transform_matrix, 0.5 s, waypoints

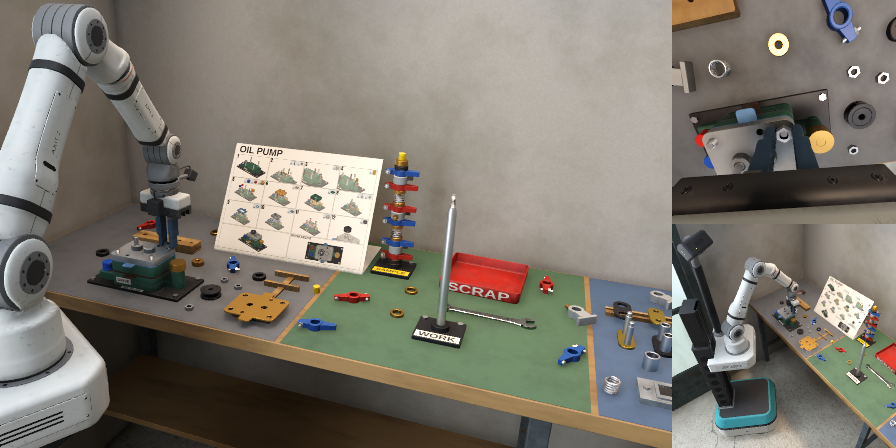R 465 292 902, 0 0 -100, 41 -91 0, 19. Base. Camera -112 -967 1459, 62 70 -35, 76 -65 3
matrix: 0.912 0.409 -0.002 0.465 0.409 -0.912 0.002 0.292 -0.001 -0.003 -1.000 0.902; gripper: 0.019
base: 0.000 0.000 0.000

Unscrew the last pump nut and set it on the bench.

matrix: 0.995 0.102 -0.001 0.465 0.102 -0.995 0.004 0.292 -0.001 -0.004 -1.000 0.902; gripper: 0.026
